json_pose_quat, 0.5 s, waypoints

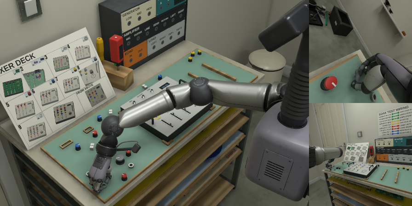R 505 203 11, 0 0 -100, -8 100 0, 8, tips 14 24 91, 15 51 92, 5 37 62, -9 34 55. Base. Camera -32 743 970, 42 -65 -64, -84 -54 0
{"arm": {"position": [0.505, 0.203, 0.011], "rotation": [0.001, 0.042, -0.999, 0.002], "gripper": 0.008, "thumb": [0.014, 0.024, 0.091], "index": [0.015, 0.051, 0.092], "middle": [0.005, 0.037, 0.062], "ring": [-0.009, 0.034, 0.055]}, "base": [0.000, 0.000, 0.000]}

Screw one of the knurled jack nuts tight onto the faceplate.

{"arm": {"gripper": 0.000, "thumb": [0.015, 0.033, 0.088], "index": [0.016, 0.043, 0.088], "middle": [0.005, 0.037, 0.057], "ring": [-0.009, 0.034, 0.051]}}
